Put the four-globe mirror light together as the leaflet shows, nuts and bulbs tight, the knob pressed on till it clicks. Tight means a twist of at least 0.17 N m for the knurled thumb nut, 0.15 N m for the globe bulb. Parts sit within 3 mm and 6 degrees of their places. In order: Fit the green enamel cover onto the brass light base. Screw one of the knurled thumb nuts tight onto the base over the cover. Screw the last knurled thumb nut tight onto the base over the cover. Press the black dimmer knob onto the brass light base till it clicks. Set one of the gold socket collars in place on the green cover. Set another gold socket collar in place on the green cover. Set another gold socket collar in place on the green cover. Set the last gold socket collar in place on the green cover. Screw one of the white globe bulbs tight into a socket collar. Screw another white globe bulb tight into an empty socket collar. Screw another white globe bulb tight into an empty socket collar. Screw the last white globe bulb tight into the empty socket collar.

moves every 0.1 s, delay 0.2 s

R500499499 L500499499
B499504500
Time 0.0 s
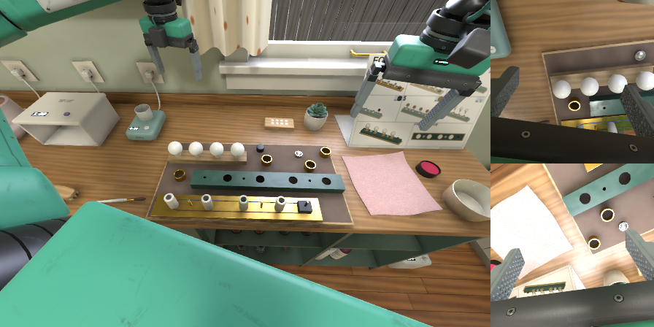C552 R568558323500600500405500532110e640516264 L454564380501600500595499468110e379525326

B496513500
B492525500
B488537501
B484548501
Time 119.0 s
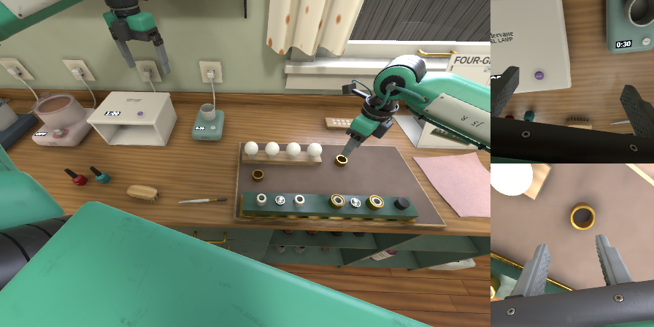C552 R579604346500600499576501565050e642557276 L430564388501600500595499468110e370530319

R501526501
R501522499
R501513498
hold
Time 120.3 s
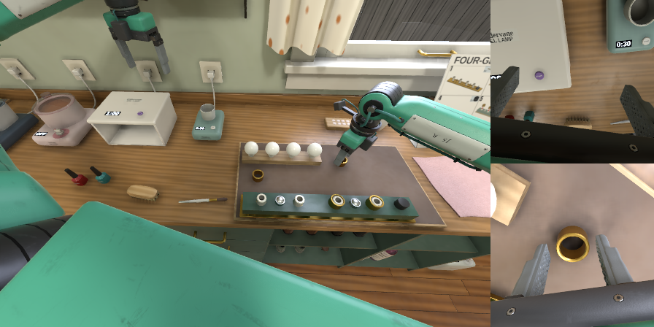C552 R579621347500600500576500565050e641565276 L430563388501600500595499468110e370530319

hold
hold
R500499498500500500460
R500500498500500500460
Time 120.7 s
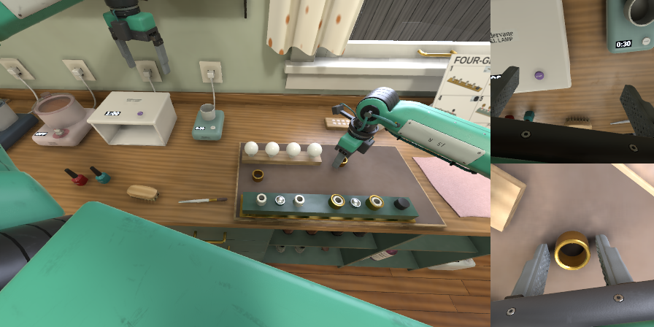C552 R580623348500600500576500565050e641566276 L430563388501600500595499468110e370530319

R501500499500500500460
R501500499500500500490
R501500499500500500490
R500500499500500500490
hold
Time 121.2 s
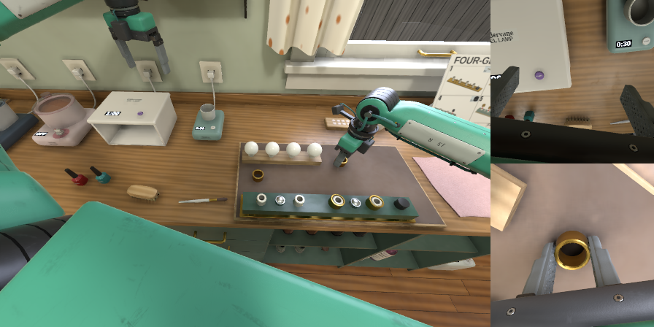C552 R579623348500600500576500565035e641566276 L430563388501600500595499468110e370530319

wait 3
R501488499
R500474498e501486500
R497459495e500479502
R492451491e501477501
R484454483
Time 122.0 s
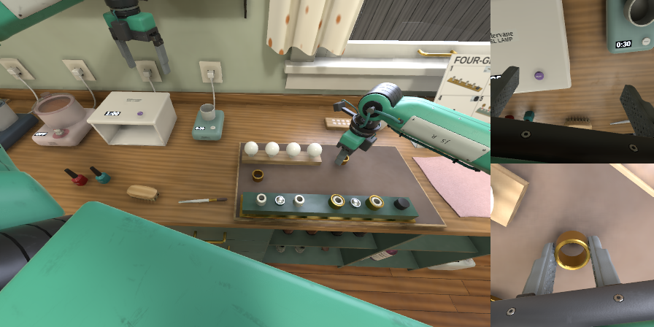C552 R579617347500600500576500565035e641562276 L430565388501600500595499468110e370530319

R477461477
R470474469
R465483464
R461492461
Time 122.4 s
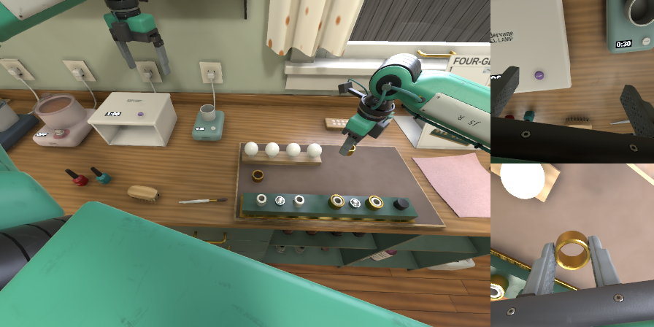C552 R572599340500600500576500565035e641554277 L430564388501600500595499468110e370530319

R459497460
R459500460
R460500460
R460500461e483497519
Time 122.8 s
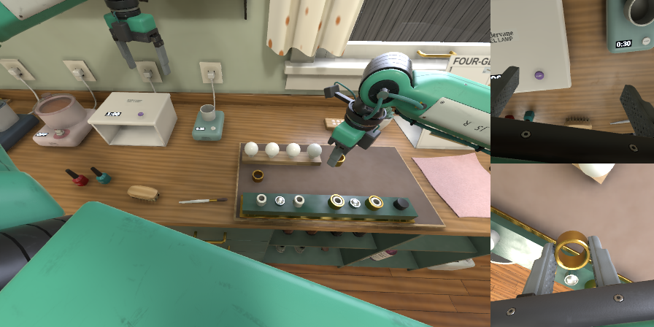C552 R554596322500600500576500565035e637553282 L430564388501600500595499468110e370530319

R463502463e482495519
R472504471
R482506481
R492503491
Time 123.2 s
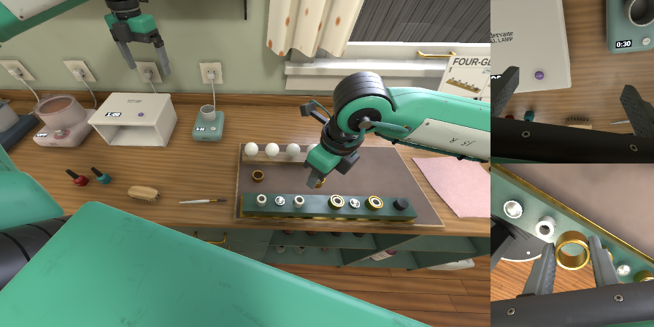C552 R539598308500600500576500565035e630552289 L430564388501600500595499468110e370530319

R498501496
hold
hold
R498504501
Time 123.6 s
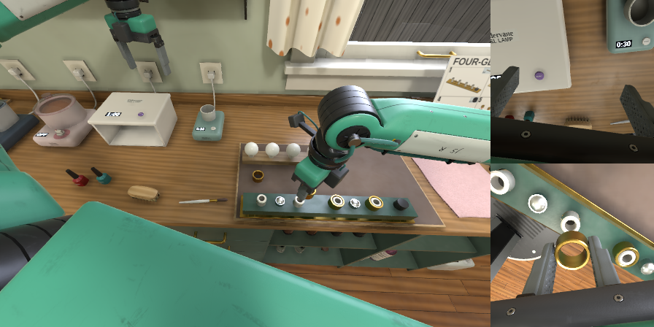C552 R537599306500600500576500565035e628552291 L430564388501600500595499468110e370530319

R496510503
R496517503501500500500
R498520501
R500518499
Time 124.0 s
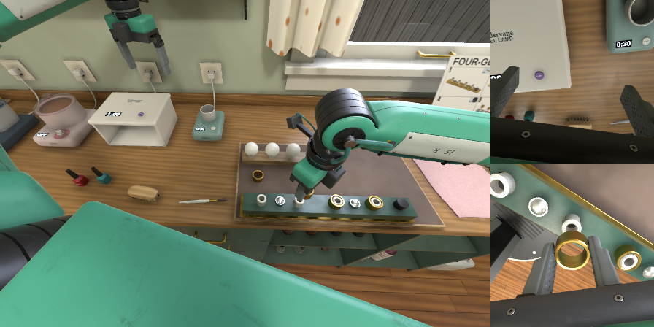C552 R535602307500600500576500565035e627555292 L430564388501600500595499468110e370530319

R501514498
R501512498
R500512499
R500513499
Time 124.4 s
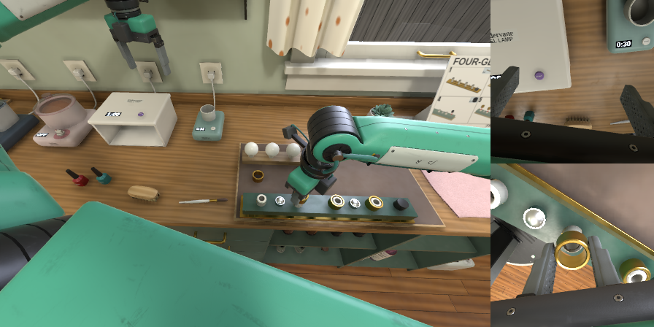C552 R535609307500600500576500565035e627559292 L430564388501600500595499468110e370530319

R501513499
R500509499
hold
R500500499
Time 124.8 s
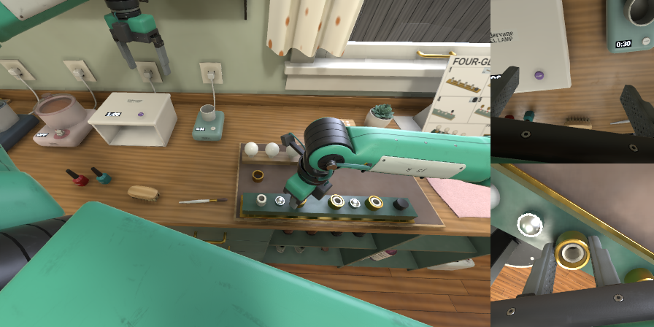C552 R535615307500600500576500565035e627562291 L430564388501600500595499468110e370530319

hold
R500500499500500500510
hold
hold
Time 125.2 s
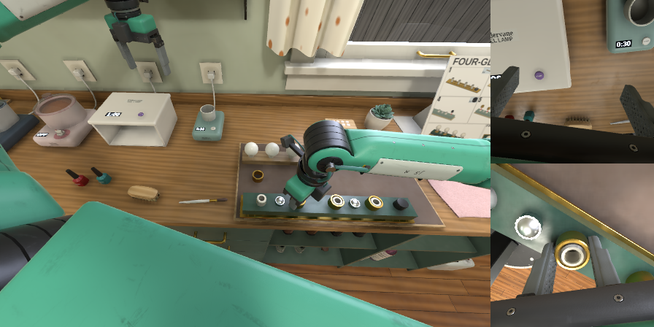C552 R535615307500600500576500565044e627562292 L430564388501600500595499468110e370530319

hold
R501497498
R501488499
R500479500
R496478503
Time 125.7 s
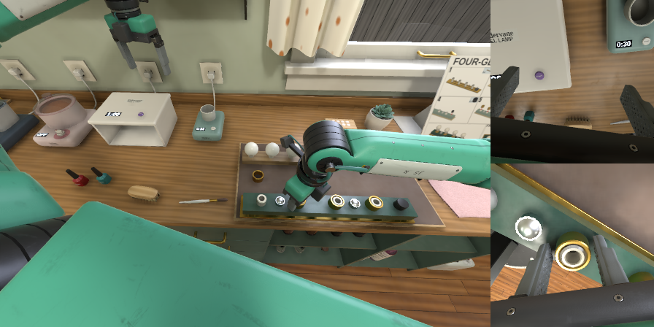C552 R535613307500600500576500565045e627561292 L430564388501600500595499468110e370530319

R491483508500500500505
R480490519
R471496529
R464499536
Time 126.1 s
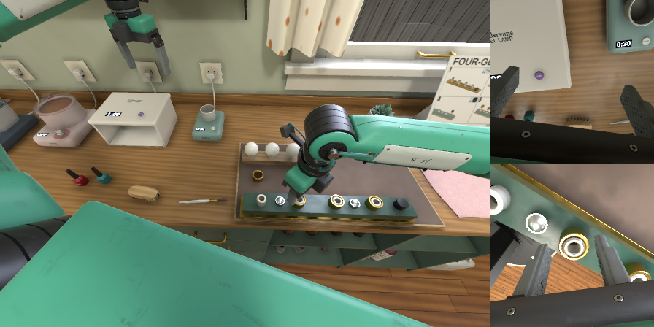C552 R532607310500600500576500565050e623557296 L430564388501600500595499468110e370530319

R462499538
R465499534
R471501529
R481508520
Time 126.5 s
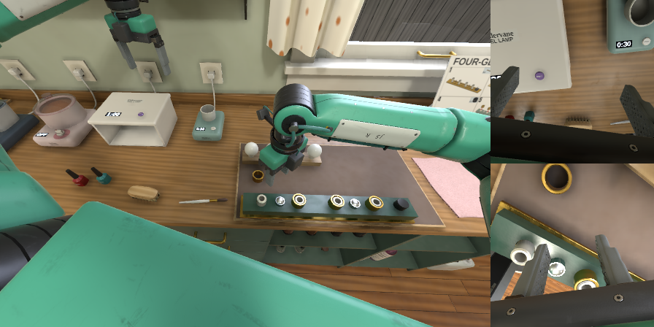C552 R517606324500600500576500565050e607557305 L430565388501600500595499468110e370530319

R489516511
R496522503
R500523500
R501515499
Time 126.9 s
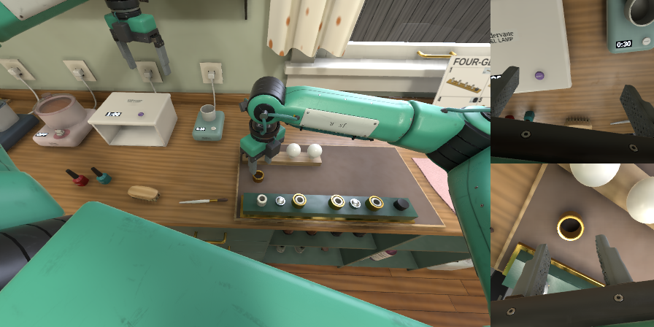C552 R510611332500600500576500565050e600560308 L430564388501600500595499468110e370530319

hold
hold
hold
R500504498
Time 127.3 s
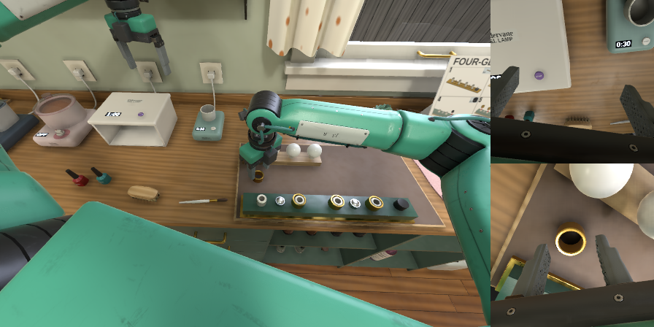C552 R510616332500600500576500565050e600562308 L430564388501600500595499468110e370530319

R500509498
R500514498
R500515499
R500511498
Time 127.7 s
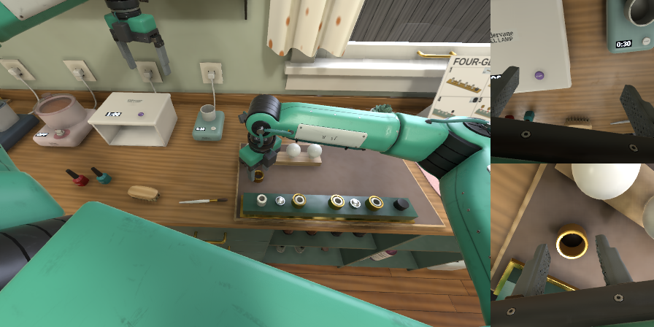C552 R509620332500600500576500565050e600564308 L430564388501600500595499468110e370530319

R500506499
hold
hold
R501499499500500500460
